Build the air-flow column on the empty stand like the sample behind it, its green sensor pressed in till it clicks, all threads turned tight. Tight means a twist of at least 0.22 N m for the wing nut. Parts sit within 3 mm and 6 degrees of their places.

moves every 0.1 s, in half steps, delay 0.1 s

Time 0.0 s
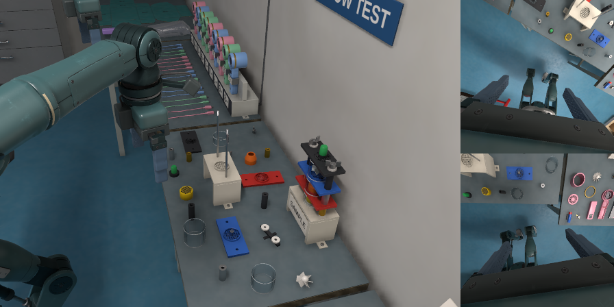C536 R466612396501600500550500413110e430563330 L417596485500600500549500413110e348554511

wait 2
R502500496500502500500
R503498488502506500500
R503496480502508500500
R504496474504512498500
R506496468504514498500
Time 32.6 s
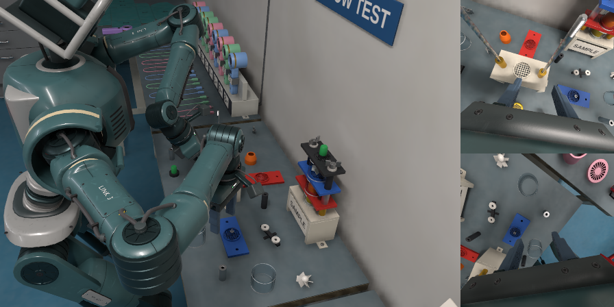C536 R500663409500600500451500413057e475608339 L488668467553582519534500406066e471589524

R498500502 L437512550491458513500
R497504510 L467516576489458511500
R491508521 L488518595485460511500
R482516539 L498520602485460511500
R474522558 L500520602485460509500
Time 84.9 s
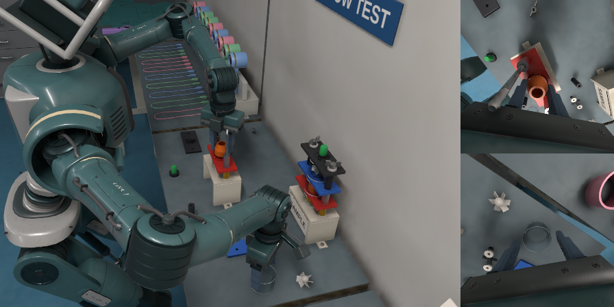C536 R525691395501600500451500413074e479609342 L497665480499600499591501458039e465594546

hold
hold
hold
R500500500500500500477 L500502500
L500506500
L500508500
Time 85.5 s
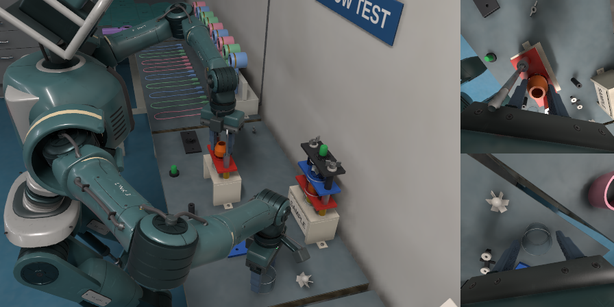C536 R525693395501600500451500413067e480610342 L497665480499600499591501458039e465594546

L500508498
L500510498500500498500
L500510500
R500500500500500500496 L500506500
hold
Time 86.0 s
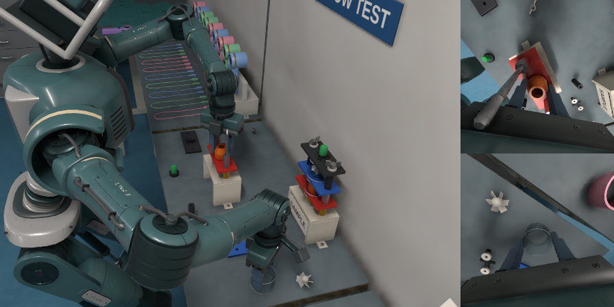C536 R525693395501600500451500413054e480610342 L497668479500600499591500458039e465595546

hold
hold
hold
L500500500500500500511
hold
hold
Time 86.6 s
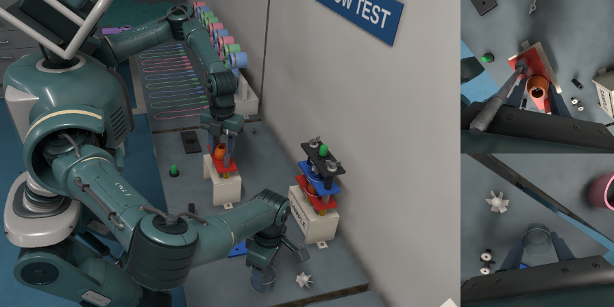C536 R525693395501600500451500413054e480610342 L497668479500600499591500458048e466595546

hold
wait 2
R500482500 L500484500
R498460502 L500464502500498500524
R493440512 L497438510500492500500
R486432527500502500500 L493420518502486500500
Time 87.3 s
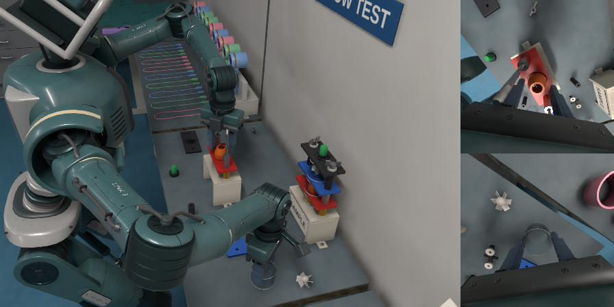C536 R524687396501600500451500413054e479609342 L497663480500600499591500459054e465593546

R473440552 L488406529502476500500
R461454575500502500500 L482404537502468500500
R455460583500504502500 L479418549502466500500
R453462585e537468542 L473442556504466500500e452464537
R455462585500502500500e539464548 L468476568504466500500e449480547
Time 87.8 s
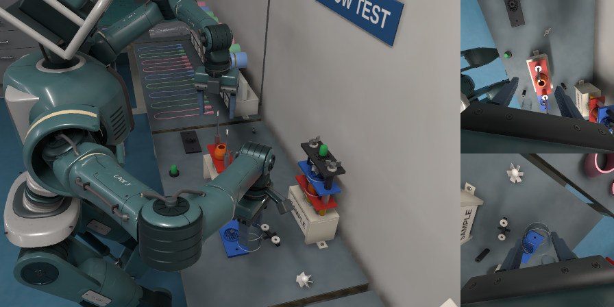C536 R515673413501600500449500414054e482604346 L493640490500600501599500484074e456582553

R455462585500502500500e539466554 L465506580504466500500e446500559
R453464585e538468560 L461530589502466502500e442516566
R455462585502502500500e536466566 L459542589502468502500e438524566
R455462585502504500500e534464570 L459552585502472500500e438534562
R455462585 L463562576502478500500e445538553
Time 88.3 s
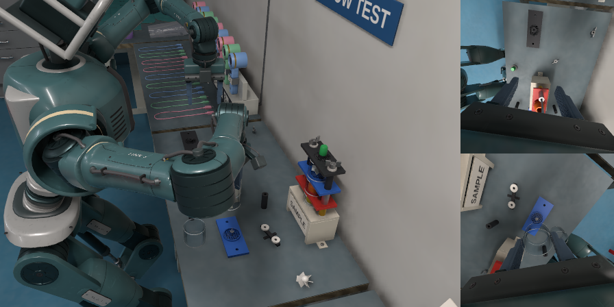C536 R503663436501600500447501415054e493595361 L483644512499600504599500515074e440583569

R455462585500502500500 L470576566502486502500e457542543
R455462585500504500500 L475586558502492500500e462546536
R455464585 L475592552e466546530
R455462585 L477594550500500500500
R457464583500502502500 L477596548
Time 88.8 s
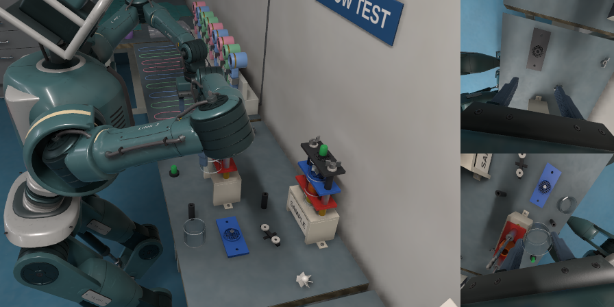C536 R489652462501600500445500417054e499583389 L474669530499600505597500524074e426597582

R467468578500504502500 L479594547
R496484568 L481586543
R527500554 L482572537
R561518540502500500500e508518530 L488550525
R576532529e509524521 L493530516
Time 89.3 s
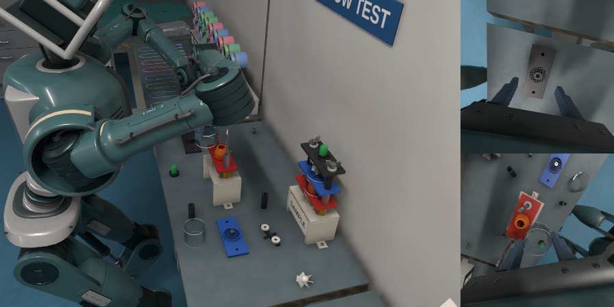C536 R489648478500600500443500418054e500582404 L469689540498600504597500524074e420607586

R553542515 L498514508
R520546505
R502536500
R500522500
R500510500
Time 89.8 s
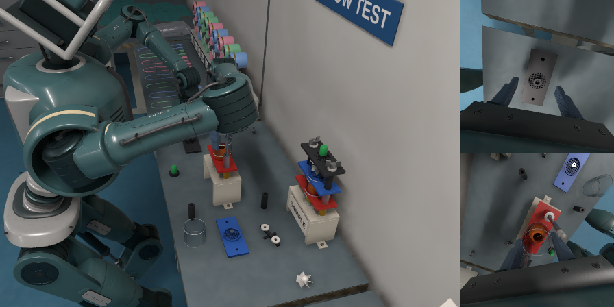C536 R498658481500600500443500418054e502588407 L469692541499600504597500524074e419608587

R500504500
hold
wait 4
R500502500
R500506498
R500508498
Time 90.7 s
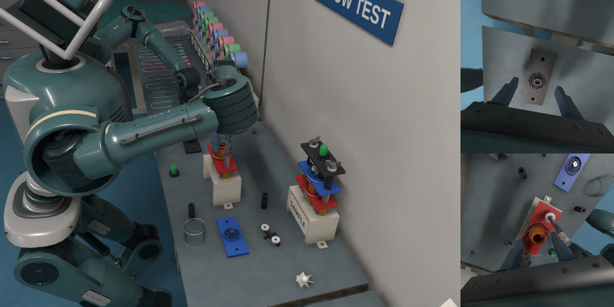C536 R498659481500600500443500418054e502589407 L469692541499600504597500524074e419608587

R500508500
R498510500
R498510500
R500508500
hold
